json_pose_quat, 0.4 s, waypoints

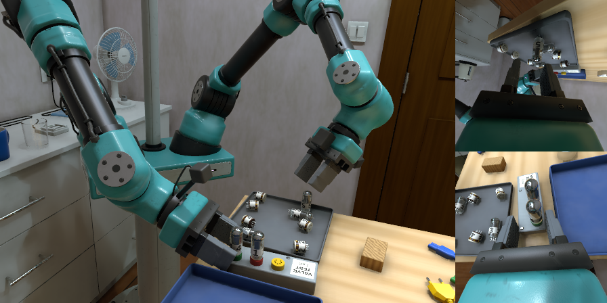R 745 -88 923, 64 65 -41, 72 -70 0, 49. L 655 138 968, -4 -61 -79, 100 -4 -2, 38. Camera 1161 -317 1253, -84 43 -34, 45 89 4
{"right": {"position": [0.745, -0.088, 0.923], "rotation": [0.209, -0.773, -0.327, -0.502], "gripper": 0.049}, "left": {"position": [0.655, 0.138, 0.968], "rotation": [0.218, 0.678, 0.659, -0.241], "gripper": 0.038}}

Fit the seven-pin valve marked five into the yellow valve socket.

{"right": {"gripper": 0.039}, "left": {"position": [0.656, 0.138, 0.976], "rotation": [0.052, 0.740, 0.662, -0.112]}}
